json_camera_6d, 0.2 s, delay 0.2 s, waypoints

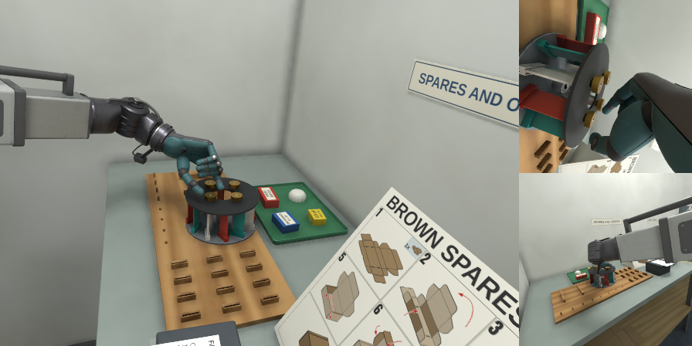R -108 31 750, 44 82 -38, 81 -18 55, 16, tips 15 23 122, 15 72 123, 6 36 86, -8 32 78, -18 32 70. Base. Camera 1335, 9 -90 -43
{"arm": {"position": [-0.108, 0.031, 0.750], "rotation": [-0.379, 0.548, 0.745, 0.815, -0.184, 0.550], "gripper": 0.016, "thumb": [0.015, 0.023, 0.122], "index": [0.015, 0.072, 0.123], "middle": [0.006, 0.036, 0.086], "ring": [-0.008, 0.032, 0.078], "little": [-0.018, 0.032, 0.070]}, "base": [0.000, 0.000, 0.000]}

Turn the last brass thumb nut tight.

{"arm": {"position": [-0.108, 0.046, 0.756], "rotation": [-0.386, 0.551, 0.740, 0.805, -0.191, 0.562], "gripper": 0.015, "thumb": [0.015, 0.024, 0.122], "index": [0.015, 0.071, 0.123], "middle": [0.006, 0.036, 0.086], "ring": [-0.008, 0.031, 0.077], "little": [-0.018, 0.033, 0.071]}, "base": [0.000, 0.000, 0.000]}
